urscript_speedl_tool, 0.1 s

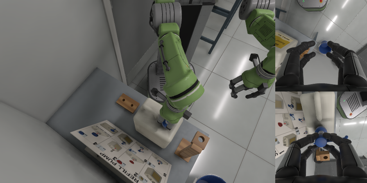R 98 617 184, 2 100 1, 63 -2 78, 9, tips 19 -13 145, 18 12 145, -18 11 146, -18 -12 145. L 391 628 290, 0 100 0, 100 0 -4, 32, tips 18 24 147, 18 -24 147, -18 -24 147, -18 24 147. Base. Camera 1657, -3 90 43, 100 4 0

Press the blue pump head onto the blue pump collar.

speedl(in_tool([0.001, 0.000, -0.021, 0.00, 0.00, 0.00]), a=5) # right
rq_move(255) # right
set_thumb([0.000, 0.000, 0.000]) # right
set_index([0.000, 0.000, 0.000]) # right
set_middle([0.000, 0.000, 0.000]) # right
set_ring([0.000, 0.000, 0.000]) # right
speedl(in_tool([0.000, 0.000, 0.000, 0.00, 0.00, 0.00]), a=5) # left
rq_move(190) # left
set_thumb([0.000, 0.000, 0.000]) # left
set_index([0.000, 0.000, 0.000]) # left
set_middle([0.000, 0.000, 0.000]) # left
set_ring([0.000, 0.000, 0.000]) # left
set_base([0.000, 0.000, 0.00])
